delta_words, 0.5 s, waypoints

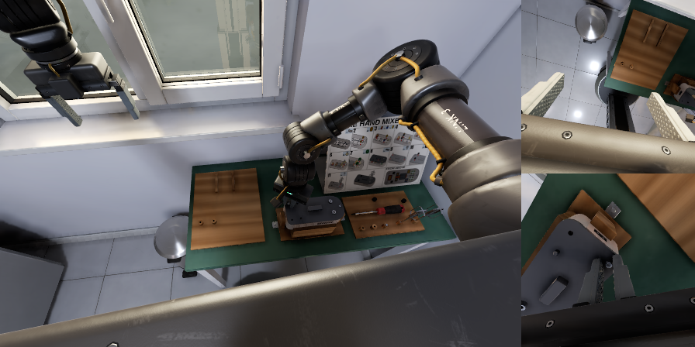R 98 671 322, 0 100 0, -88 0 47, 14. L -334 319 358, 0 100 0, 98 0 18, 110. Base. Camera 801, 0 84 55, 100 0 0

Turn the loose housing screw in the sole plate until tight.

R left 1 up 1 ccw 12 close 14 L right 0 B500500500
